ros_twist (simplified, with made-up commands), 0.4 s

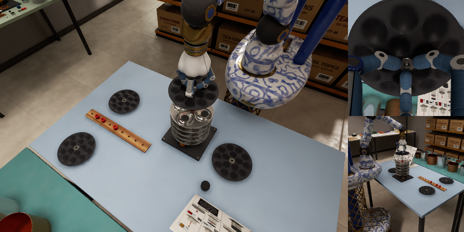R 425 -130 1081, -1 1 -100, 25 97 0, 17, tips 0 -16 132, 16 9 133, -13 7 132. Base. Camera 798 46 1515, -48 -33 -82, -53 85 -3

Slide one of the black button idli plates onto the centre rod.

twist: {linear: {x: -0.003, y: 0.000, z: -0.121}, angular: {x: 0.00, y: 0.00, z: 0.00}}
gripper: {position: 0.003}
thumb: {thumb_x: 0.000, thumb_y: 0.000, thumb_z: 0.000}
index: {index_x: 0.000, index_y: 0.000, index_z: 0.000}
middle: {middle_x: 0.000, middle_y: 0.000, middle_z: 0.000}
cmd_vel: {linear: {x: 0.000, y: 0.000}, angular: {z: 0.000}}
